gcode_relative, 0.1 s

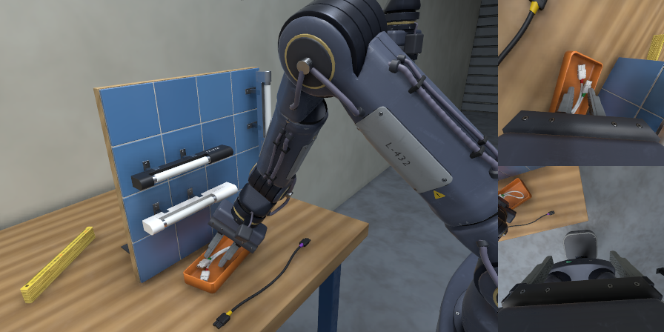R 376 -34 355, 0 0 -100, 0 -100 0, 110. L 545 328 37, 42 37 -83, 66 50 56, 26. Camera 40 627 469, 73 -58 -36, -64 -77 -5

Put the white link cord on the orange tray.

T2 G91 G1 X-6.1 Y-4.3 Z10.5
